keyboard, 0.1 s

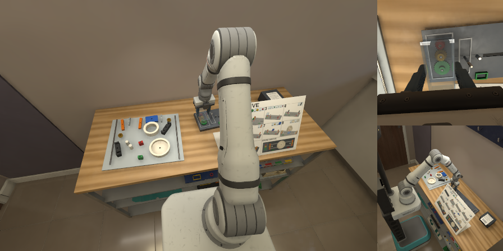R 84 680 632, 0 100 0, 97 0 26, 53. Base. Head -9 52. Camera 763, 0 78 62, 100 0 0

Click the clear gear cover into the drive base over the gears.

> f4 x11
